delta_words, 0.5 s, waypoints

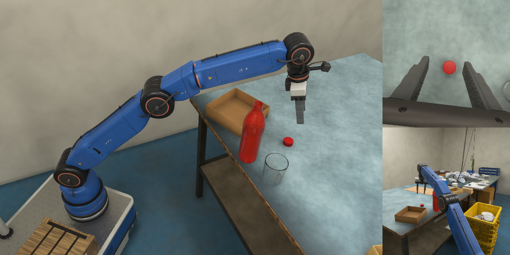R 421 701 843, 29 96 -2, -31 8 -95, 61. Camera 856, 1 68 74, 100 -1 0

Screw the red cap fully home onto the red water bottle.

R left 12 down 133 near 1 ccw 6 tipleft 17
